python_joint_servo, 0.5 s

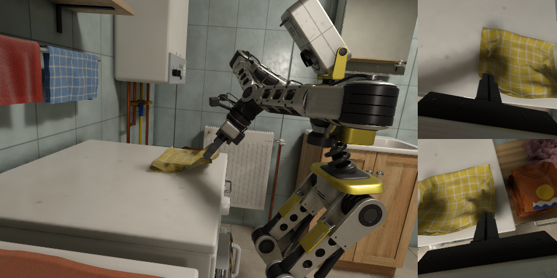R joints 119 8 -113 116 -104 76 119, 418 -7 914, 55 -9 -83, -17 -99 0, 2. L joints 98 60 -98 126 -116 67 59, 466 188 913, 55 -13 -83, -23 -97 1, 2. Torso joints 326. Base. Camera 533 914 1120, -9 -97 -22, -99 7 8
right.servo_j([2.070, 0.142, -1.981, 2.022, -1.813, 1.321, 2.077])
right.gripper.move(0.002)
left.servo_j([1.719, 1.044, -1.715, 2.194, -2.022, 1.165, 1.035])
left.gripper.move(0.002)
torso.move(0.326)
base.move(0.000, 0.000, 0.000)

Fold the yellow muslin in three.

right.servo_j([2.064, 0.185, -1.959, 1.959, -1.742, 1.301, 1.953])
right.gripper.move(0.005)
left.servo_j([1.738, 0.992, -1.704, 2.111, -1.928, 1.201, 0.974])
left.gripper.move(0.004)
